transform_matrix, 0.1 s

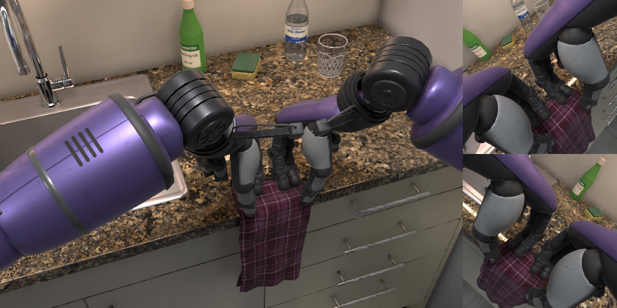R 725 -39 31, -13 11 -99, 95 30 -10, 30, tips 26 53 218, 41 110 219, 11 110 219, -17 71 115, -37 68 105. L 724 62 32, -13 -12 -98, -96 25 10, 30, tips 26 -54 217, 41 -110 220, 11 -110 219, -17 -70 116, -37 -68 104. Camera 113 202 713, 73 -13 -67, -21 -98 -4
right matrix: -0.287 0.948 -0.135 0.725 0.948 0.302 0.106 -0.039 0.141 -0.097 -0.985 0.031; gripper: 0.030; thumb: 0.026 0.053 0.218; index: 0.041 0.110 0.219; middle: 0.011 0.110 0.219; ring: -0.017 0.071 0.115; little: -0.037 0.068 0.105
left matrix: -0.231 -0.964 -0.131 0.724 -0.962 0.247 -0.117 0.062 0.145 0.099 -0.984 0.032; gripper: 0.030; thumb: 0.026 -0.054 0.217; index: 0.041 -0.110 0.220; middle: 0.011 -0.110 0.219; ring: -0.017 -0.070 0.116; little: -0.037 -0.068 0.104

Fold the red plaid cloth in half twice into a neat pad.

right matrix: -0.288 0.945 -0.155 0.725 0.947 0.305 0.101 -0.040 0.143 -0.118 -0.983 0.026; gripper: 0.031; thumb: 0.026 0.054 0.218; middle: 0.011 0.112 0.221; little: -0.037 0.068 0.104
left matrix: -0.230 -0.961 -0.150 0.723 -0.961 0.249 -0.118 0.062 0.151 0.117 -0.982 0.027; gripper: 0.031; thumb: 0.026 -0.053 0.218; index: 0.042 -0.110 0.219; middle: 0.011 -0.112 0.221; ring: -0.017 -0.070 0.115; little: -0.037 -0.069 0.103
